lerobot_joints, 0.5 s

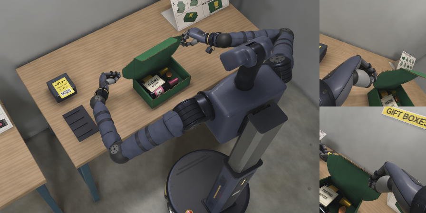R joints 57 50 -72 127 15 -47 73, 523 -54 1067, 37 41 -83, 80 31 51, 0, tips 15 41 125, 21 52 126, 4 51 125, -12 51 122, -28 53 109. L joints 13 59 -24 86 135 -33 -6, 562 304 979, 15 -93 -34, -99 -16 0, 0, tips 14 -41 123, 21 -51 125, 4 -49 125, -13 -51 122, -28 -53 109. Torso joints 765. Base. Camera -468 717 2502, 43 -28 -86, -50 -87 4
{"right_j1.pos": 57.4, "right_j2.pos": 50.5, "right_j3.pos": -72.0, "right_j4.pos": 127.4, "right_j5.pos": 15.1, "right_j6.pos": -47.1, "right_j7.pos": 72.8, "right_grip.pos": 0, "right_thumb_x.pos": 14.9, "right_thumb_y.pos": 41.0, "right_thumb_z.pos": 124.7, "right_index_x.pos": 21.0, "right_index_y.pos": 51.9, "right_index_z.pos": 126.1, "right_middle_x.pos": 3.8, "right_middle_y.pos": 50.9, "right_middle_z.pos": 125.5, "right_ring_x.pos": -12.5, "right_ring_y.pos": 50.7, "right_ring_z.pos": 122.0, "right_little_x.pos": -27.5, "right_little_y.pos": 53.3, "right_little_z.pos": 109.4, "left_j1.pos": 12.7, "left_j2.pos": 58.6, "left_j3.pos": -23.8, "left_j4.pos": 86.0, "left_j5.pos": 135.4, "left_j6.pos": -33.3, "left_j7.pos": -5.8, "left_grip.pos": 0, "left_thumb_x.pos": 14.4, "left_thumb_y.pos": -41.3, "left_thumb_z.pos": 123.5, "left_index_x.pos": 21.1, "left_index_y.pos": -51.1, "left_index_z.pos": 125.4, "left_middle_x.pos": 4.0, "left_middle_y.pos": -49.5, "left_middle_z.pos": 125.2, "left_ring_x.pos": -12.7, "left_ring_y.pos": -50.9, "left_ring_z.pos": 121.8, "left_little_x.pos": -27.9, "left_little_y.pos": -53.4, "left_little_z.pos": 109.4, "t1.pos": 765.4, "forward.pos": 0.0, "left.pos": 0.0, "turn_left.pos": 0.0}

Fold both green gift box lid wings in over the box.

{"right_j1.pos": 72.6, "right_j2.pos": 58.1, "right_j3.pos": -84.4, "right_j4.pos": 114.3, "right_j5.pos": 61.5, "right_j6.pos": -26.2, "right_j7.pos": 48.1, "right_grip.pos": 0, "right_thumb_x.pos": 15.6, "right_thumb_y.pos": 44.2, "right_thumb_z.pos": 122.5, "right_index_x.pos": 20.7, "right_index_y.pos": 48.2, "right_index_z.pos": 124.8, "right_middle_x.pos": 4.0, "right_middle_y.pos": 48.4, "right_middle_z.pos": 124.2, "right_ring_x.pos": -12.5, "right_ring_y.pos": 50.6, "right_ring_z.pos": 122.0, "right_little_x.pos": -27.6, "right_little_y.pos": 53.2, "right_little_z.pos": 109.4, "left_j1.pos": 12.7, "left_j2.pos": 58.6, "left_j3.pos": -23.8, "left_j4.pos": 85.9, "left_j5.pos": 135.3, "left_j6.pos": -33.3, "left_j7.pos": -5.8, "left_grip.pos": 1, "left_thumb_x.pos": 15.4, "left_thumb_y.pos": -43.7, "left_thumb_z.pos": 122.7, "left_index_x.pos": 21.0, "left_index_y.pos": -49.0, "left_index_z.pos": 124.5, "left_middle_x.pos": 4.1, "left_middle_y.pos": -48.8, "left_middle_z.pos": 124.9, "left_ring_x.pos": -12.7, "left_ring_y.pos": -51.6, "left_ring_z.pos": 121.8, "left_little_x.pos": -27.8, "left_little_y.pos": -53.4, "left_little_z.pos": 109.4, "t1.pos": 765.6, "forward.pos": 0.0, "left.pos": 0.0, "turn_left.pos": 0.0}
